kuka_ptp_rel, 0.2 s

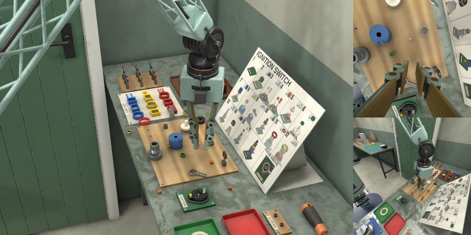R joints -31 48 95 -1 37 -33, 736 428 78, -1 -1 -100, 90 -43 0, 20. Torso joints 162. Base. Camera 348 -676 938, 23 80 -55, 96 -28 -2

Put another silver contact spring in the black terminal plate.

PTP_REL {A1 -1.84, A2 2.15, A3 -4.50, A4 0.29, A5 2.34, A6 -13.31}
